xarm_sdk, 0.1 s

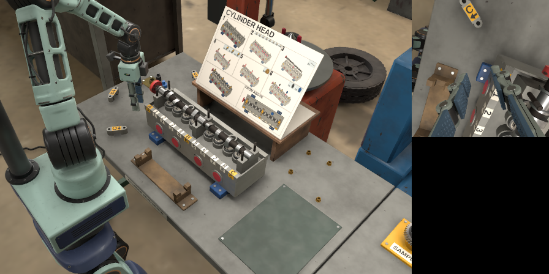R 373 253 186, 0 0 -100, 79 61 0, 36. Base. Camera -175 -737 1120, 47 53 -71, 75 -66 0
arm.set_servo_cartesian([373.1, 253.0, 185.5, 180.0, 0.2, 127.7])
arm.set_gripper_position(220)
base.move(0.0, 0.0, 0.0)

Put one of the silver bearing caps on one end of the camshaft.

arm.set_servo_cartesian([349.6, 288.3, 151.5, 180.0, 0.2, 134.7])
base.move(0.0, 0.1, 0.0)
